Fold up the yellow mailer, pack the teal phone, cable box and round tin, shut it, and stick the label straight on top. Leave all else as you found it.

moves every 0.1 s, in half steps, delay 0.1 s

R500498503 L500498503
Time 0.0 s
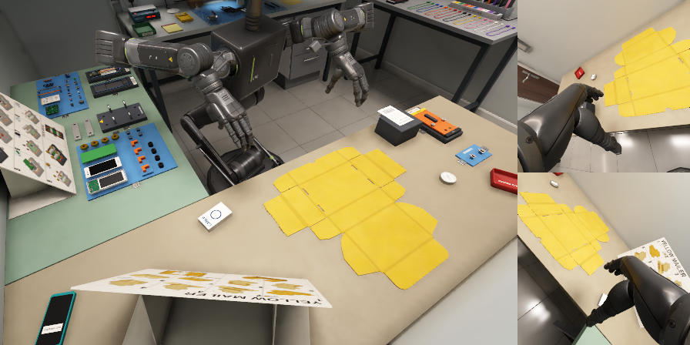C547 R481628409500600500577500436096t515488623i521606624m504606625r487607622l472604602e391588456 L568628459500600500423500564096t515512623i521394624m504394625r487393622l472396602e592594541

R500492503 L498492504
R498480504e494500492 L498480504e498506494
R498464504499500498500e489492486 L498462504499500498500e496504491
R498450504e490480483 L496450505e490492493
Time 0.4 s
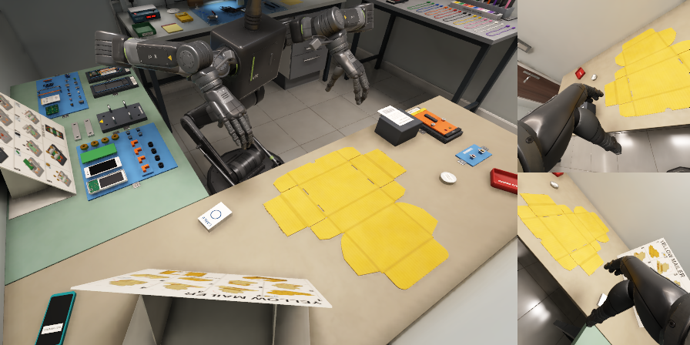C547 R481626409500600500577500436096t515488623i521606624m504606625r487607622l472604602e391588456 L568625460500600500423500564096t515512623i521394624m504394625r487393622l472396602e592594541

R498444504e494474482 L496444505e486484495
R499444506e497472482 L500444503e486480495
R501452502e498470487 L501452502e488478497
R501456502e499472488 L501458502e489476498
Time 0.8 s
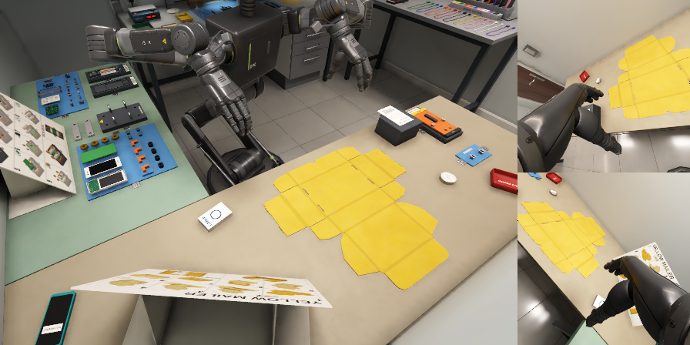C547 R481615410501600500577499436096t515488623i521606624m504606625r487607622l472604602e390583452 L568613460501600500423501564096t515512623i521394624m504394625r487393622l472396602e589591540

R501460502e499474488 L501464502e489478498
R502460503e497472490 L501462502e489478498
R502458503e499470488 L501458502e489476498
R501454502e499470488 L501456502e488474497
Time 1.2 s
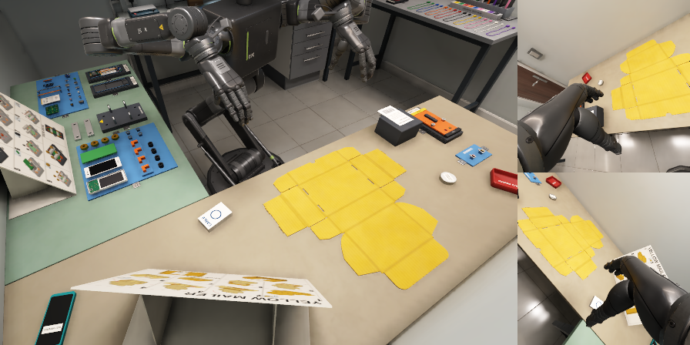C547 R481605409501600500577499436096t515488623i521606624m504606625r487607622l472604602e389575449 L568604460501600500423501564096t515512623i521394624m504394625r487393622l472396602e587585540

R503456500e502470489 L501458502e488476497
R503462500e502474489 L503464500e489482496
R503464500e502474489 L503466500e488486494
R503470500e501474492 L501472502e488492494
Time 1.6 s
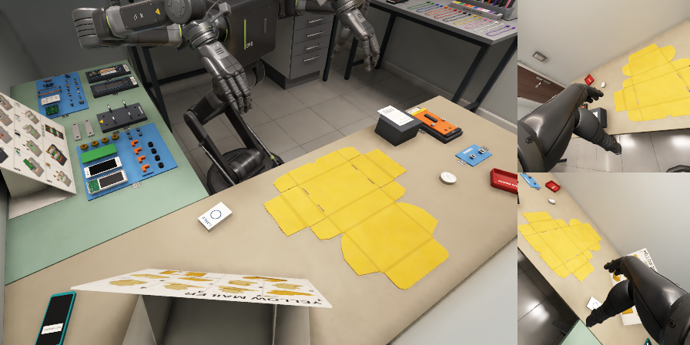C547 R481598409501600500577499436096t515488623i521606624m504606625r487607622l472604602e390571447 L568597460501600500423501564096t515512623i521394624m504394625r487393622l472396602e585581539

L501484502e489506488
L502496503501500502500e493514490
hold
L501496502
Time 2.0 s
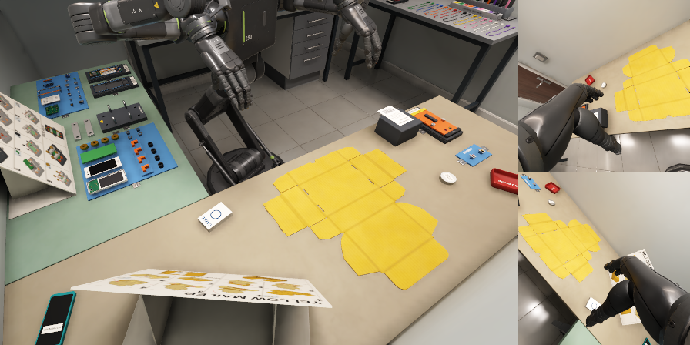C547 R481596409501600500577500436096t515488623i521606624m504606625r487607622l472604602e389567446 L568595460500600500423500564096t515512623i521394624m504394625r487393622l472396602e583582538

hold
hold
B503500494
R502496503501500502500 B509500480
B517500462
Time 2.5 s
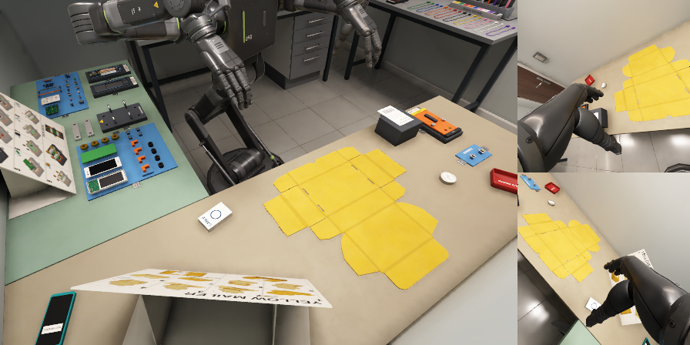C547 R480595409501600500577499436096t515488623i521606624m504606625r487607622l472604602e389567447 L568595459500600500423500564096t515512623i521394624m504394625r487393622l472396602e583582537

B524500448
B527500441
B526500443
B521500454
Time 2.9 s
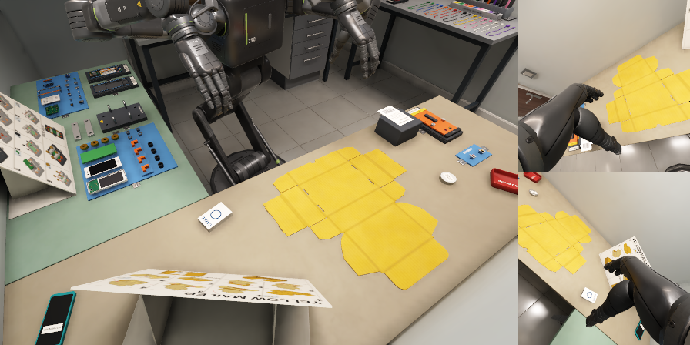C547 R466595403500600501566500424096t515488623i521606624m504606625r487607622l472604602e382568456 L561595438500600500434500576096t515512623i521394624m504394625r487393622l472396602e588582511

B514500470
R496494508
hold
hold
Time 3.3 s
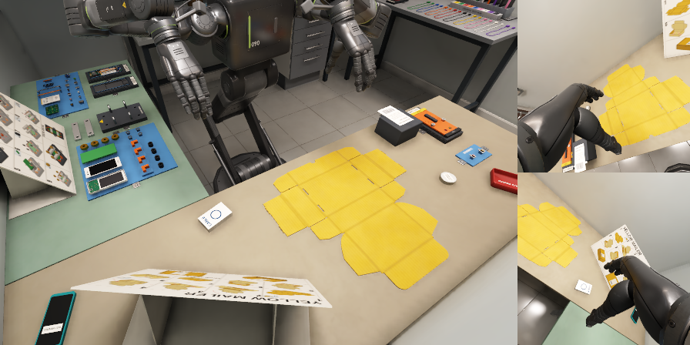C547 R460595401500600501560501420096t515488623i521606624m504606625r487607622l472604602e379567459 L556595429500600501440500580096t515512623i521394624m504394625r487393622l472396602e589582503

hold
hold
hold
hold
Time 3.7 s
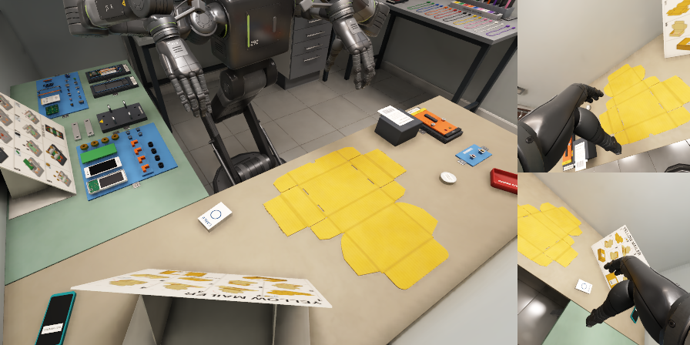C547 R459595402500600500560500420096t515488623i521606624m504606625r487607622l472604602e379567459 L556595430500600500440500580096t515512623i521394624m504394625r487393622l472396602e589582503

hold
hold
L502498503
L508502497500502503500
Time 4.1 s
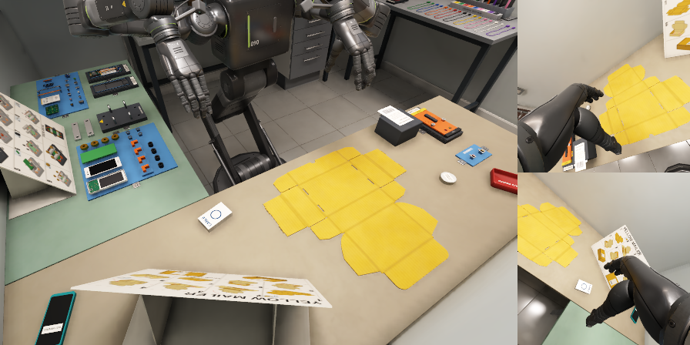C547 R459595401500600501560500420096t515488623i521606624m504606625r487607622l472604602e379567459 L556595430500600500440500580096t515512623i521394624m504394625r487393622l472396602e589582503

L519510488499506506500e504520502
L538520477499512508500e504544502
L559536468498518511500e505566506
L579554463498520511500e506576511
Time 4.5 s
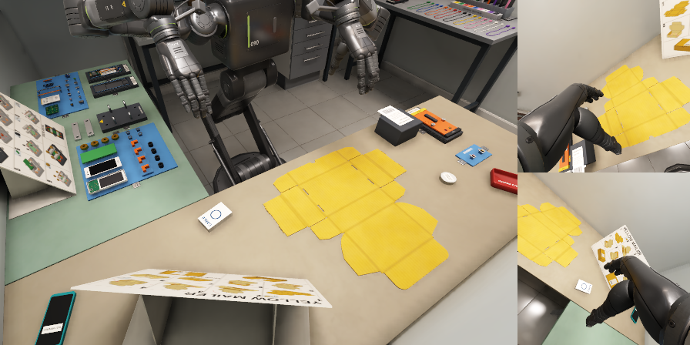C547 R459595402500600501560500420096t515488623i521606624m504606625r487607622l472604602e380568459 L560597427497600500444498583096t515512623i521394624m504394625r487393622l472396602e590586503

L602576466496520508500e506588518
L622600473496518505500e505598526
L633620487498516501500e500600533
L639642505500512497500e496600538
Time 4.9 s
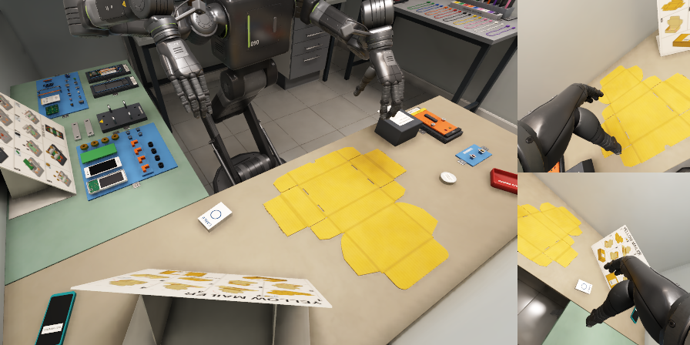C547 R460595401500600500560500420096t515488623i521606624m504606625r487607622l472604602e379568459 L583615419490599500458496591096t515512623i521394624m504394625r487393622l472396602e591609509

L632648523502510493500e493592543
L617644539506508491500e491580542
L591626544506508491500e491564537
L566598541506506491500e492548529
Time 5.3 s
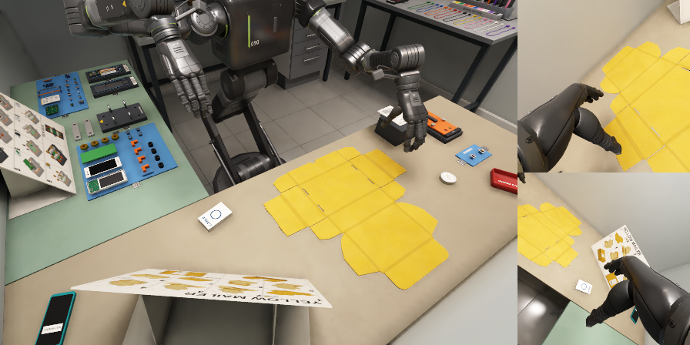C547 R460595401500600500560500420096t515488623i521606624m504606625r487607622l472604602e379567459 L607643423493600504464494593096t515512623i521394624m504394625r487393622l472396602e590623515

L542560529e494530519
L518524514
hold
hold
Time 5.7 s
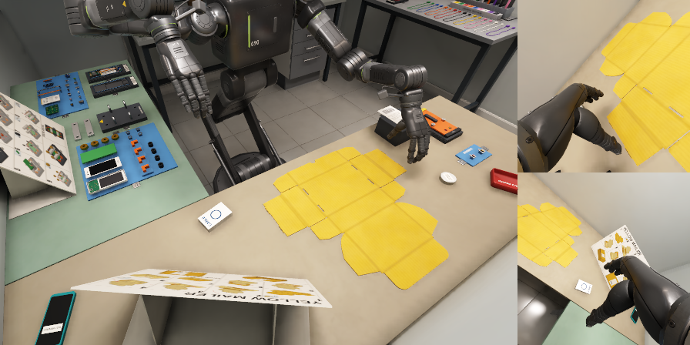C547 R460595401500600501560500420096t515488623i521606624m504606625r487607622l472604602e379568459 L617657429497600506466493594096t515512623i521394624m504394625r487393622l472396602e589630520

L498498501502500499500
hold
hold
R502498499
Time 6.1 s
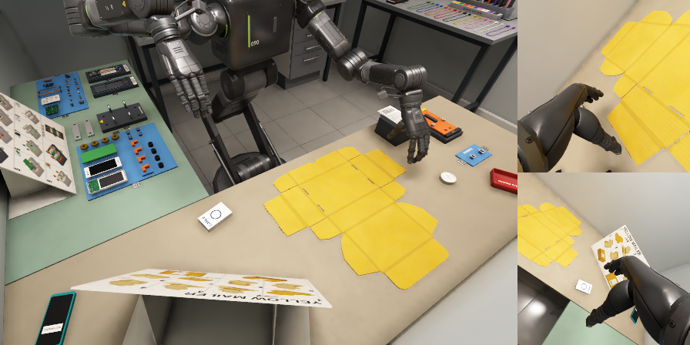C547 R459595401500600501560500420096t515488623i521606624m504606625r487607622l472604602e379568459 L617657429498600507466493594096t515512623i521394624m504394625r487393622l472396602e589630520

R504500492499500498500
R506504481498498497500e504522485
R508506471495498496500e508538474
R511510462494498495500e513546468
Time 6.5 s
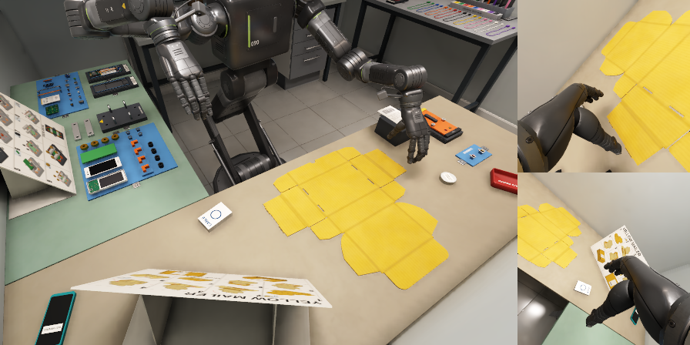C547 R460596399501600500560499420096t515488623i521606624m504606625r487607622l472604602e380570457 L617657429498600507466493594096t515512623i521394624m504394625r487393622l472396602e589629520

R515514454494498495500e516548465
R520518447494500495500e524558459
R522526443494500495500e529570455
R527534440495500494500e538574454
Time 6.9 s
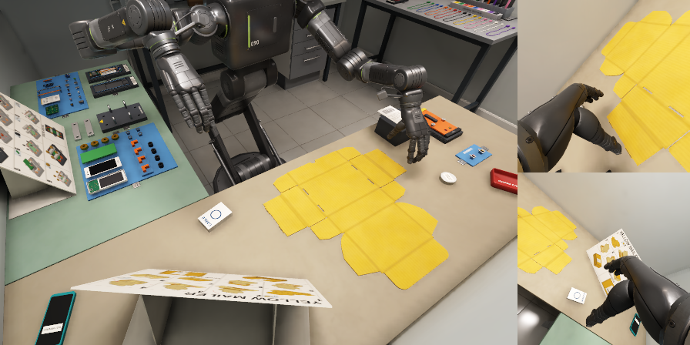C547 R463599389505600496561494421096t515488623i521606624m504606625r487607622l472604602e384580449 L617657428498600507466493594096t515512623i521394624m504394625r487393622l472396602e589629520

R533540437495500494500e546576455
R541548439496500495500e556578455
R547558442e566582458
R555564446e575584463
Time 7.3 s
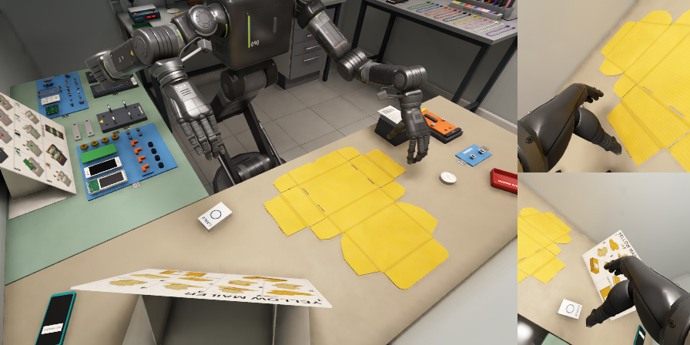C547 R471610374509599493561489421096t515488623i521606624m504606625r487607622l472604602e397601437 L617658428498600507466493594096t515512623i521394624m504394625r487393622l472396602e589630520

R561572454500500500500e580582470
R569578463501500502500e586576475 L501498504
R575578473502500503500e591572481
R581578484504498505500e596568488
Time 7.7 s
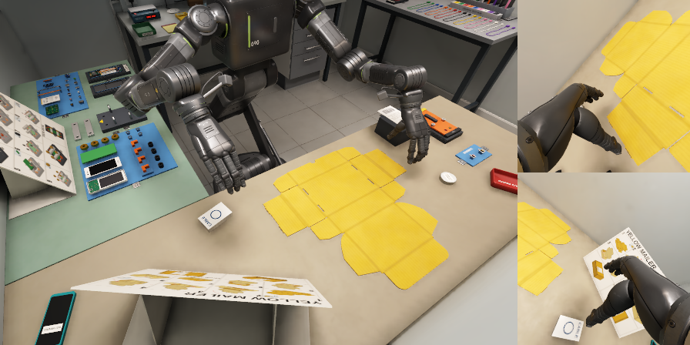C547 R482624365509599495561490421096t515488623i521606624m504606625r487607622l472604602e410614432 L617658429498600507466493594096t515512623i521394624m504394625r487393622l472396602e589630520

R581576494505496506500e596560495
R581572504506494508500e593552500
R581568511506494508500e591544504
R576562518504494509500e584538509
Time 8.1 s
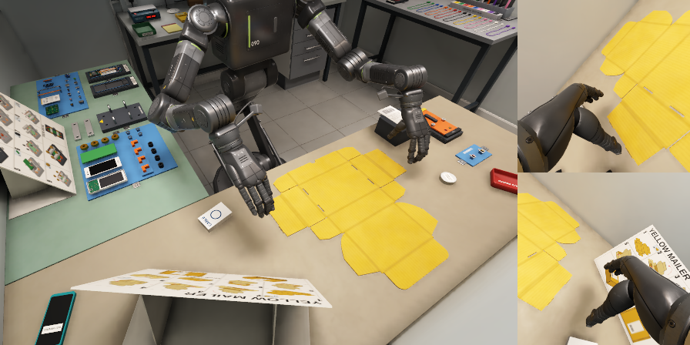C547 R499640362505600499563496423096t515488623i521606624m504606625r487607622l472604602e431626430 L617657429498600507466493594096t515512623i521394624m504394625r487393622l472396602e589630520

R570550523504494509500e577530512
R564542525503494508500e567522512
R555534523502494506500e556516511
R544526522502494506500e544512509
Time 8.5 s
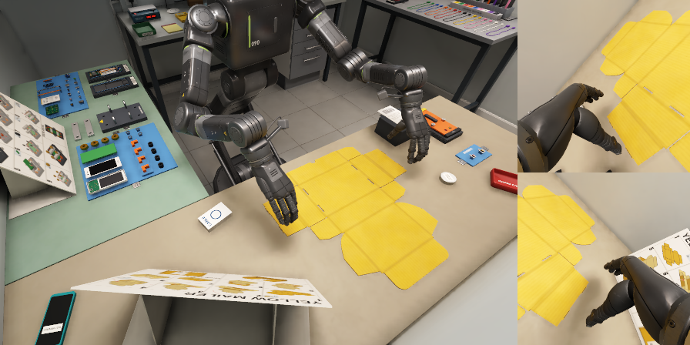C547 R515654367498600504567504426096t515488623i521606624m504606625r487607622l472604602e449634433 L617657429498600507466493594096t515512623i521394624m504394625r487393622l472396602e589630520

R530518517e533508507
R517510512501498502500e521506504
R506502508
R501500504
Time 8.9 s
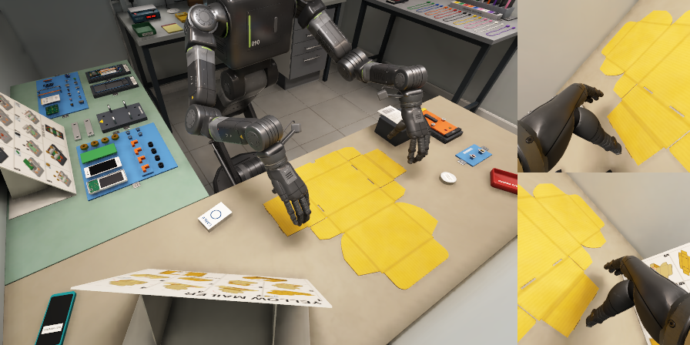C547 R521657369496600505569507428096t515488623i521606624m504606625r487607622l472604602e454635434 L617657429498600507466493594096t515512623i521394624m504394625r487393622l472396602e589630520

hold
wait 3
R500496503
R498494504
hold
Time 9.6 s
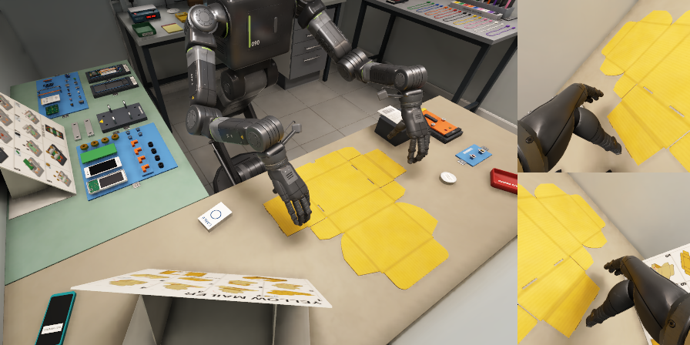C547 R521657369496600505569507428096t515488623i521606624m504606625r487607622l472604602e454636434 L617657429498600507466493594096t515512623i521394624m504394625r487393622l472396602e589630520

hold
hold
R501522502 L500524503
R501550502 L501550502
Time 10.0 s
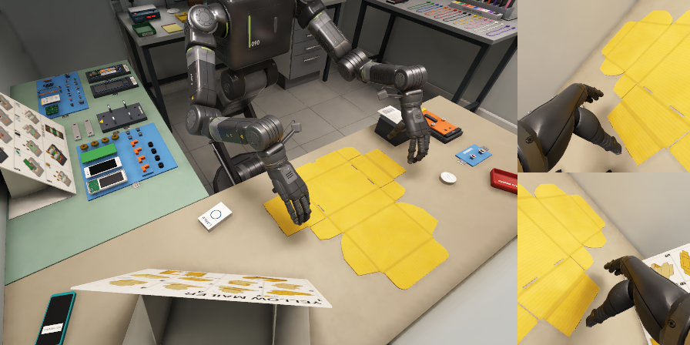C547 R521657369496600505569507428096t515488623i521606624m504606625r487607622l472604602e454636434 L617658429498600507466493594096t515512623i521394624m504394625r487393622l472396602e589630520

R502570503 L501570502
R503570500498500501500 L501570502
R501560502 L501560504
R500542503 L501540504
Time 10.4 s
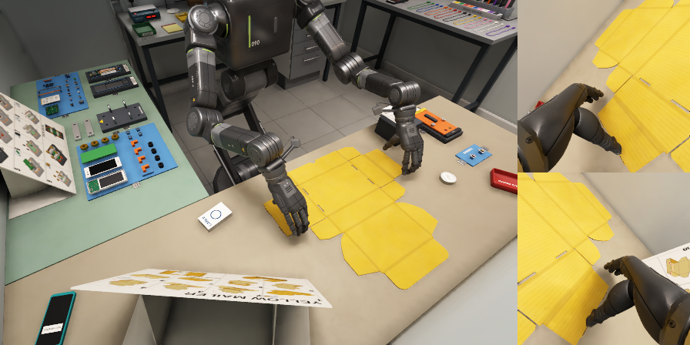C547 R521672369495600505569507428096t515488623i521606624m504606625r487607622l472604602e453640437 L617672429498600507466492594096t515512623i521394624m504394625r487393622l472396602e587634521

R500530503500500500500 L500530503
R500524503 L500526503
R500516503 L500518503
R500514503
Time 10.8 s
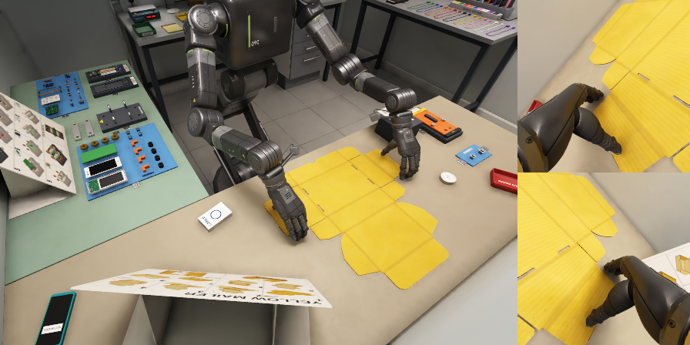C547 R521677369496600504569506428096t515488623i521606624m504606625r487607622l472604602e453641439 L617677429499600505466494594096t515512623i521394624m504395625r487393622l472396602e585636522

hold
Lm500498501
hold
hold
R491502514m501501501 L490506517m500497501
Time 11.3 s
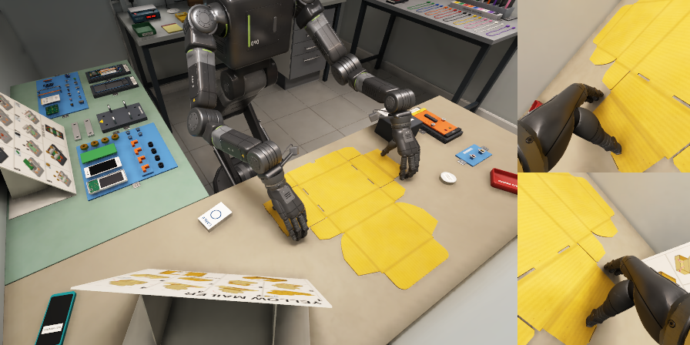C547 R521677369496600503569505428096t515488623i521606624m504606625r487607622l472604602e453642440 L617677428499600504466496594096t515512623i521394624m504395625r487393622l472396602e585636522

R480496530 L480500530
R471496542 L471498542m501500501
R466496548m500497502 L467498550
R463496551m500497502 L465500554m501504501
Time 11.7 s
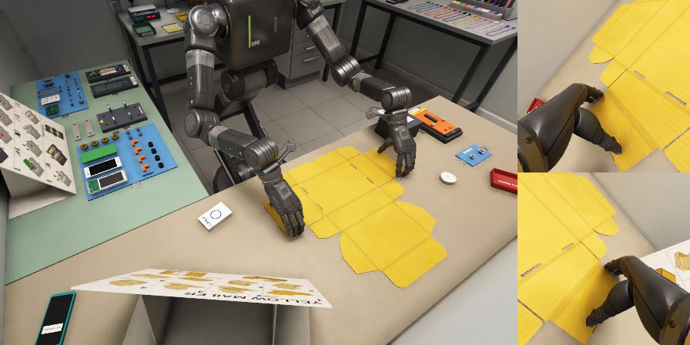C547 R519677374496600504569506428096t515488623i521606624m504609625r487607622l472604602e449644442 L614677433499600505466495594096t515512623i521394624m503389625r487393622l472396602e585640527

R465498549m500496501 L466500551m501505501
R465500549 L465500549
R465500549 L463500551m500505500
R463500551m500497500 L463502553
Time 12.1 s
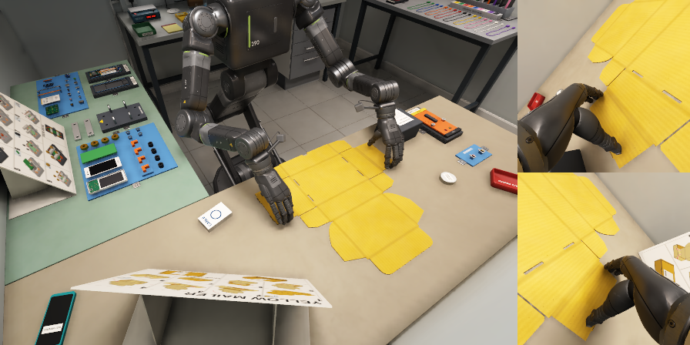C547 R510677385495600504569506428096t515488623i521606624m504607626r487607622l472604602e437649448 L606677444498600506466494594096t515512623i521394624m504392626r487393622l472396602e584648539

R463498551 L463502553
R465498549 L466500551m500503501
R466498548 L467500550
R470500543 L471500545
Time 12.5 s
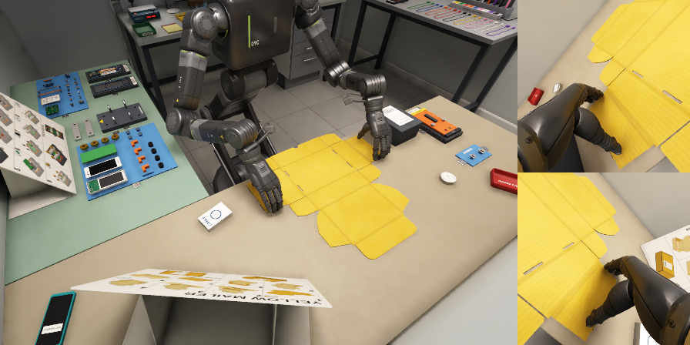C547 R504677394495600505569507428096t515488623i521606624m504606626r487607622l472604602e429651453 L600677453498600506466494594096t515512623i521394624m504394625r487393622l472396602e583652547

R473500538m499499500 L473500540
R479498528 L477502532
R484498522 L484502525
R492498513 L492502516
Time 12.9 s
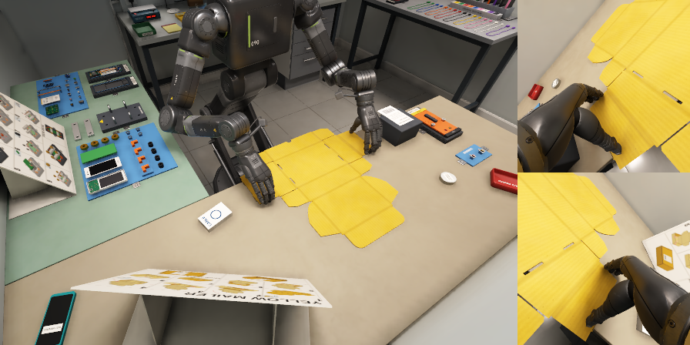C547 R498677402495600505569507428096t515488623i521606624m504606625r487607622l472604602e422652458 L594677461498600506466494594096t515512623i521394624m504394626r487393622l472396602e581655554

R498496504 L498498507
R503482498 L503484500
R505464494m501500500 L505464496m500502500
R505444496m501501500 L504444495m500500499
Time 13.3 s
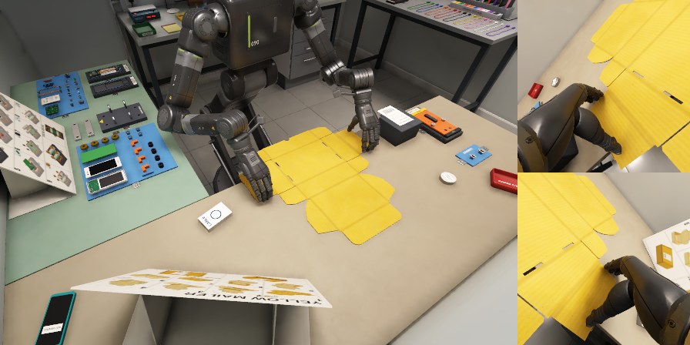C547 R497676403495600505569507428096t515488623i521606624m503605626r487607622l472604602e421652458 L593676463498600507466493594096t515512623i521394624m504395626r487393622l472396602e581655555

R502440499 L500438497m500498499
R498458501 L501458502
hold
hold
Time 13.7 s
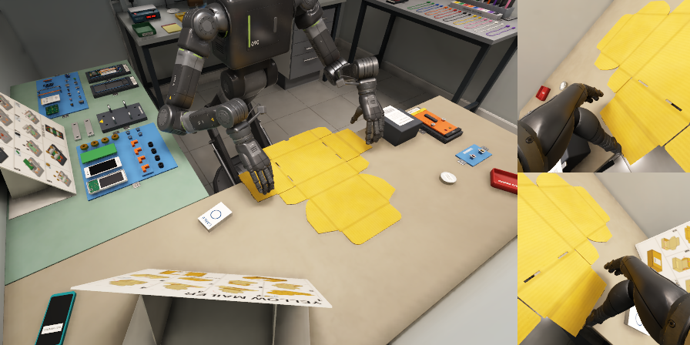C547 R498665402495600505569507428096t515488623i521606624m504606626r487607622l472604602e423649453 L593665462498600507466493594096t515512623i521394624m504394625r487393622l472396602e584652550

hold
R501498502
hold
R503498500
hold
R503500500
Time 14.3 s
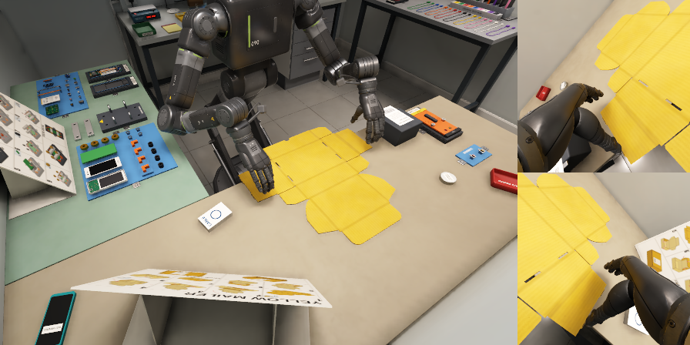C547 R498665402495600505569507428096t515488623i521606624m504606626r487607622l472604602e423649453 L594665462498600507466493594096t515512623i521394624m504394625r487393622l472396602e584652550

hold
hold
hold
Lt517492502i501493497m500496500
Lt548461497i502480490m500487498r499492498l499498499
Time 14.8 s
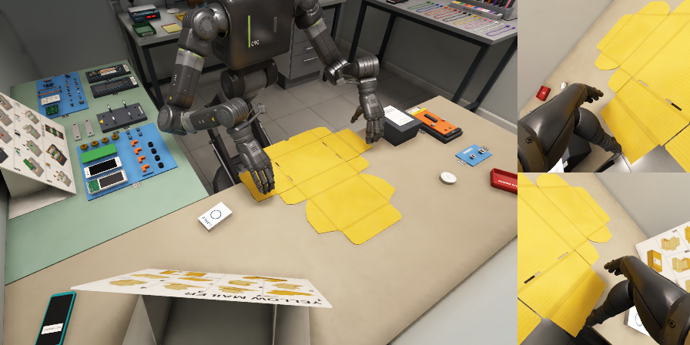C547 R498665402495600505569507428096t515488623i521606624m504606626r487607622l472604602e423649453 L594665462498600507466493594096t516512623i521394624m504394625r487393622l472396602e584652550

Lt559431480i504471482m500467489r498479491l496494496
Lt537412460i505470476m500467485r496474486l492488490
Lt495419455m500470481r496474481l491486488
Lt478449470m500485488l492487487
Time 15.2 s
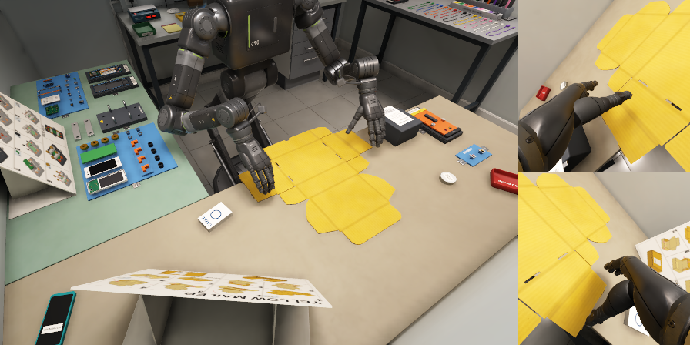C547 R498665402495600505569507428096t515488623i521606624m504606626r487607622l472604602e423649453 L594665462498600507466493594056t580433596i526363605m504360613r484369611l467388597e584652550

Lm500491492r499490491
Lt489493497r499495495
Ll499498497
Rt517508502i501507497m500504499r500501500
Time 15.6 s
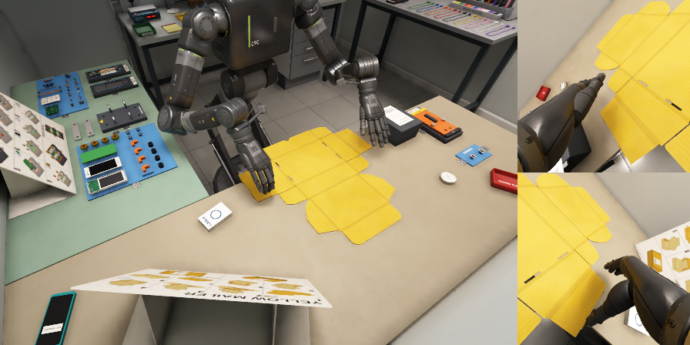C547 R498665402495600505569507428096t515488623i521606624m504606626r487607622l472604602e423649453 L594665462498600507466493594028t557397575i526360601m504347602r482355598l460379588e584652550

Rt548539497i502518491m500513497r499508497l499502499
Rt559569480i504531480m500528492r498521491l496506496
Rt537588460i505530477m500535485r497525486l492512490
Rt495581455m500528484r496526482l491514488
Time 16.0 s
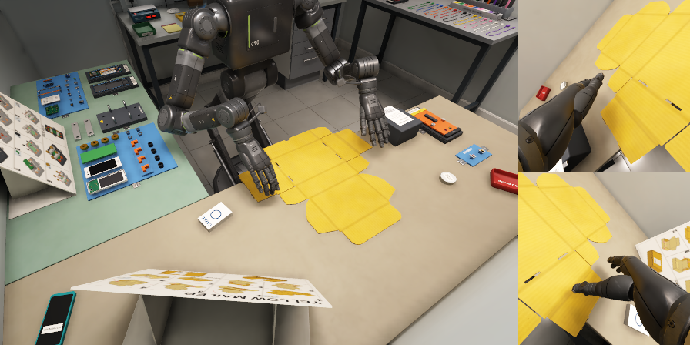C547 R498665402495600505569507428077t573537613i524630611m504628621r486622616l469608600e423649453 L594665462498600507466493594028t555396574i526360601m504346602r482355597l461380588e584652550

Ri502507493m500514490l492513487
Rt479522488i500503496m500509491r498511490
Rt490507497i500503496m500506494
R499500498499498498500t496502499l499502497 L498498504500502500500
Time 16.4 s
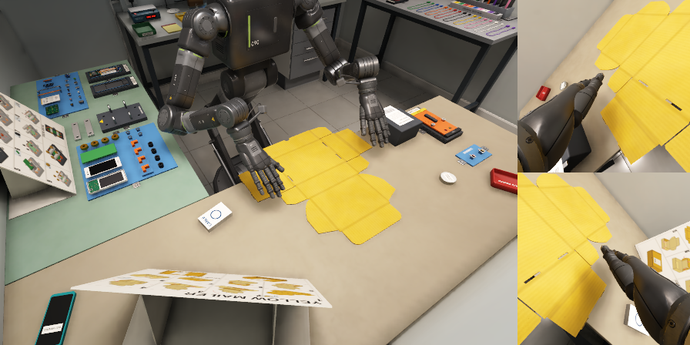C547 R498665402495600505569507428029t558602575i526641600m504651605r483644599l461621588e423649453 L594665462498600507466493594028t555396574i526360601m504346602r482355597l461380588e584652550

R495508476495486494500t498501500 L480502513497508500500
R489520453493470488500t501500500 L458506527494516499500
R488530431490458480500t499501500 L435510537492524499500
R490536420488454477500t501500500 L423512543492530499500
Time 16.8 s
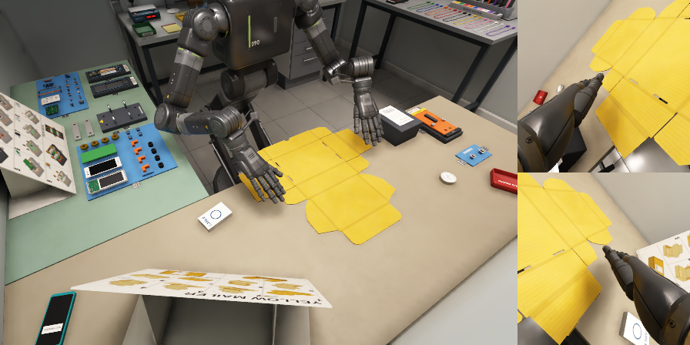C547 R497669395500600502579501439029t557603575i526641600m504654602r482645598l461620588e420648453 L588666465499600504474495596028t555396574i526360601m504346602r482355597l461380588e583653554

R492538410486452475500 L415516547492534499500
R501538412486454475500e536488468 L418516544493532500500
R513542418489460476500t499501500e561492464 L426514538493530500500
R527548430490466477500 L436514531493526500500
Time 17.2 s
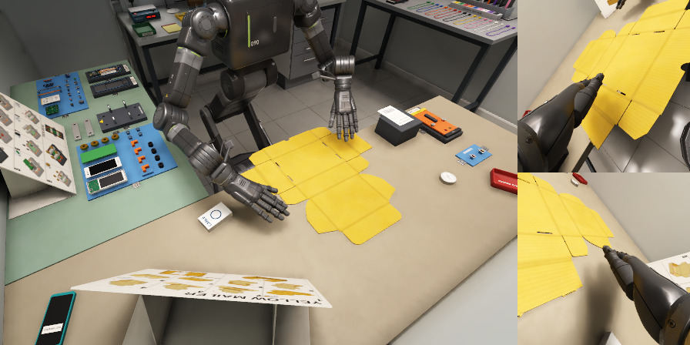C547 R497678375521598496594479472029t557603575i526641600m504654602r482645598l461620588e426644446 L568670475500600498500502600028t555396574i526360601m504346602r482355597l461380588e578657569

R533550440490472480500 L436516525491526502500
R537552452491478482500 L427522520491530502500
R533542470495486486500 L426530511490532503500
R519524488 L423538501490534503500
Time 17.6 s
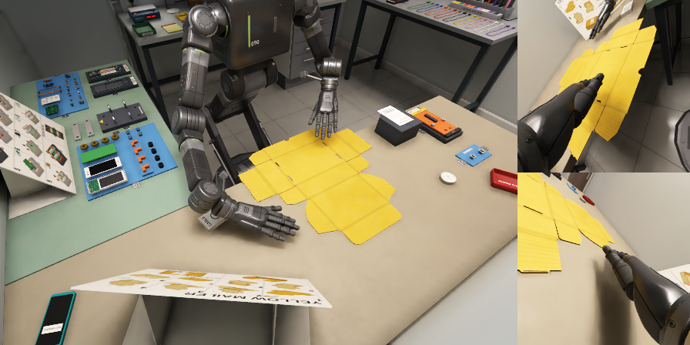C547 R504687365534594496593466488029t557603574i526641600m504654602r482645598l461620588e439641439 L556674479499600492518508598028t555396574i526360601m504346602r482355597l461380588e576658575

R506506498499498498500t500501500 L422542493491534504500
R498500501t498501500 L427542490491532504500
Rt499500500 L444540489491524504500
Rt501500500 L468540494494514502500
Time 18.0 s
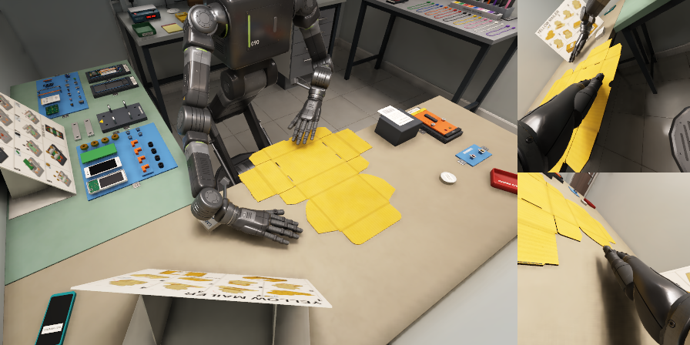C547 R506689364536593496593464490028t555604574i526641600m504654602r482645598l461620588e445638437 L539684477494599486541516590028t555396574i526360601m504346602r482355597l461380588e572660577

Rt500499500 L489542498498506501500
Rt500501500 L498542501498502501500
R510498503 L500536503i500497496m500500499
R532498509 L500522503m501501501
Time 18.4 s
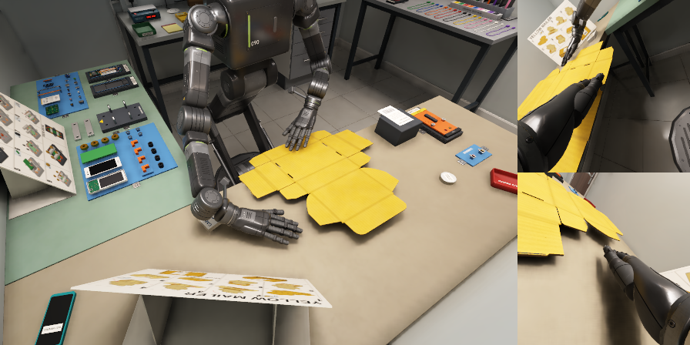C547 R506689364536593496593464490028t556604574i526641600m504654602r482645598l461620588e445639437 L537691476492598484544518588028t555396574i526360601m504346601r482354596l461380588e571660578

R555500516500498500500
R570500523 Lr501502502
R578500524499498498500
R580500523499496498500 Lr501503503
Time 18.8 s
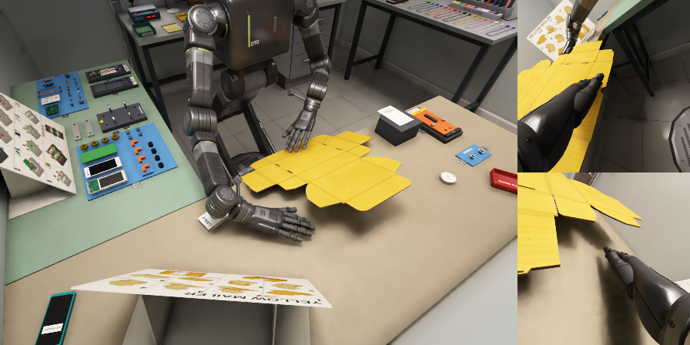C547 R517690367536593497593464491028t555604574i526641600m504654602r482645598l461620588e449640437 L537693476492598484544518588028t555396574i526360601m505346602r482354595l461380588e570660579

R576500521 Lm499500500
R567500519499498498500 Lr500503504
R552500516 L502494499
R529498508 L502476493r500503504
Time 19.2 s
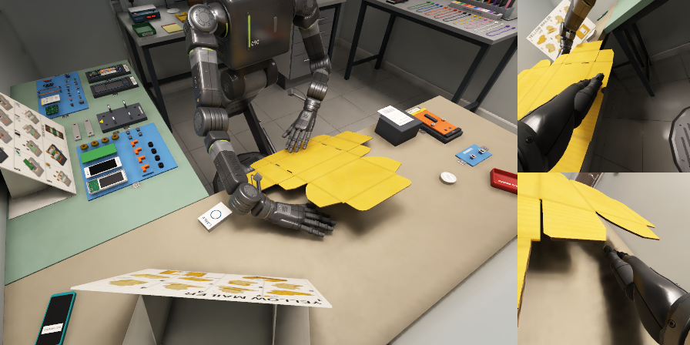C547 R533690371537593497593463493028t555604574i526641600m504654602r482645598l461620588e459640438 L537693476492598484544518588028t555396574i526360601m504346602r483354596l461380588e570660579

L501460484501498502500r500503504
L497458472499496506500r499502502
Ri500502497 L487466457496488511500r499500499
L474480432490478520500r500498498
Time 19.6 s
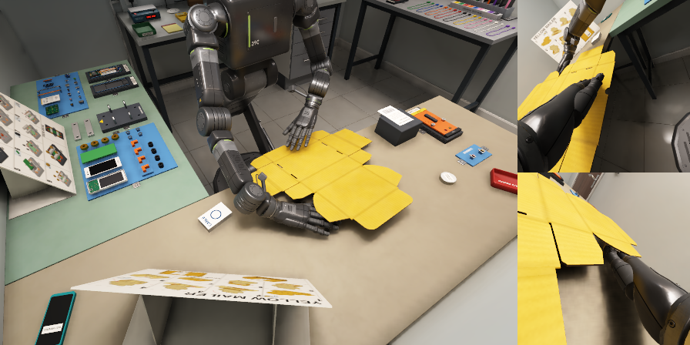C547 R535690371537593497593463493028t555604574i526641600m504654602r482645598l461620588e461639438 L537686472490598483541519589028t555396574i526360601m504346602r483357600l461380588e571661575

Ri501503496 L464494417488470527500
L465506421488470527500r500499499
L470520440490476520500e448514477
Ri500502497 L479536468492484513500e482504493
